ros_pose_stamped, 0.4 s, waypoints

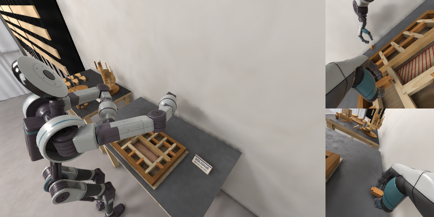R 880 -64 885, -1 1 -100, 36 93 0, 33, tips 21 32 153, 34 85 154, 9 85 155. L 434 -44 873, 1 12 -99, -100 -1 -1, 19, tips 21 -38 153, 33 -78 154, 9 -77 155. Base. Camera 72 -907 1848, 53 57 -63, 69 -72 -6
right_pose: {position: {x: 0.8800, y: -0.0640, z: 0.8846}, orientation: {x: -0.181, y: -0.983, z: -0.002, w: 0.007}}
right_gripper: {position: 0.0329}
right_thumb: {thumb_x: 0.0214, thumb_y: 0.0315, thumb_z: 0.1530}
right_index: {index_x: 0.0340, index_y: 0.0846, index_z: 0.1545}
right_middle: {middle_x: 0.0094, middle_y: 0.0851, middle_z: 0.1545}
left_pose: {position: {x: 0.4341, y: -0.0438, z: 0.8725}, orientation: {x: -0.711, y: 0.701, z: 0.039, w: 0.044}}
left_gripper: {position: 0.0190}
left_thumb: {thumb_x: 0.0210, thumb_y: -0.0381, thumb_z: 0.1529}
left_index: {index_x: 0.0335, index_y: -0.0778, index_z: 0.1542}
left_middle: {middle_x: 0.0091, middle_y: -0.0772, middle_z: 0.1545}
base: {forward: 0.0000, left: 0.0000, turn_left: 0.000}

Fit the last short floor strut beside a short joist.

right_pose: {position: {x: 0.9131, y: -0.0274, z: 0.8467}, orientation: {x: -0.143, y: -0.990, z: 0.001, w: 0.004}}
right_gripper: {position: 0.0330}
right_thumb: {thumb_x: 0.0215, thumb_y: 0.0310, thumb_z: 0.1530}
right_index: {index_x: 0.0339, index_y: 0.0846, index_z: 0.1544}
right_middle: {middle_x: 0.0094, middle_y: 0.0852, middle_z: 0.1545}
left_pose: {position: {x: 0.4344, y: -0.0436, z: 0.8727}, orientation: {x: -0.711, y: 0.701, z: 0.039, w: 0.043}}
left_gripper: {position: 0.0039}
left_thumb: {thumb_x: 0.0228, thumb_y: -0.0522, thumb_z: 0.1489}
left_index: {index_x: 0.0327, index_y: -0.0711, index_z: 0.1522}
left_middle: {middle_x: 0.0083, middle_y: -0.0692, middle_z: 0.1514}
base: {forward: -0.0001, left: -0.0002, turn_left: 0.000}
